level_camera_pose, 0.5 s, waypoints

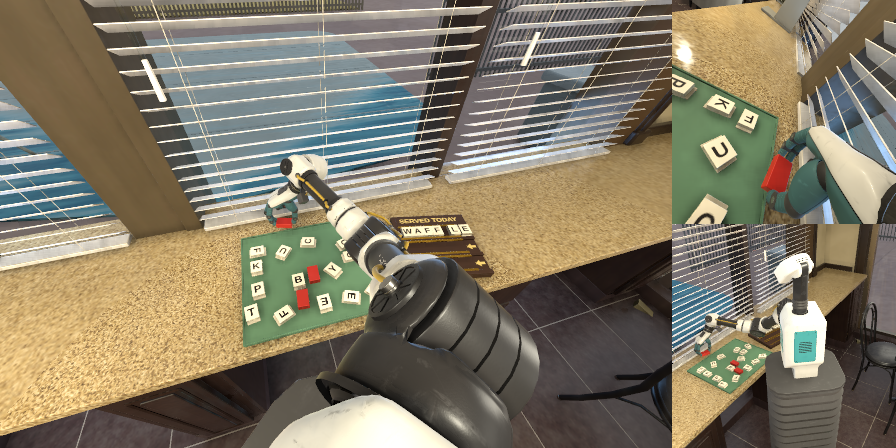R -174 611 604, -1 100 0, -100 -1 0, 47, tips 15 15 124, 24 77 125, 7 77 125, -10 42 56, -22 42 51. Base. Head -56 46. Camera 676, 0 72 69, 100 0 0
R457653401499600500400499500047t500500500i500500500m500500500r500500500l500500500 B500500500 E500500

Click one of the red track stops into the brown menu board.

R456653401499600500400499500032t502522496i499488498m500489497r500501499l501499501 B496496478 E501500
